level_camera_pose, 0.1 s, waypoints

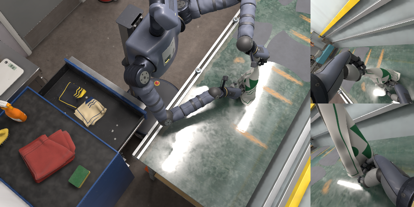R 485 1509 744, 39 56 73, 88 0 -48, 16, tips 15 32 124, 21 62 125, 4 64 125, -13 62 122, -28 64 109. L 518 1248 739, 9 100 1, -98 9 -16, 0, tips 15 -45 122, 21 -58 125, 4 -54 123, -12 -52 122, -27 -54 109. Base. Camera 1581, -1 92 38, 100 2 0
R621877436539556573588500452016t500500500i500500500m500500500r500500500l500500500 L629812435509600501402509484000t500500500i500500500m500500500r500500500l500500500 B500500500

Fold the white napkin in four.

R621877436540556572587500451009t500499501i501500500m500499499r500502500l500502500 L630812435t502484492i499513494m501503499
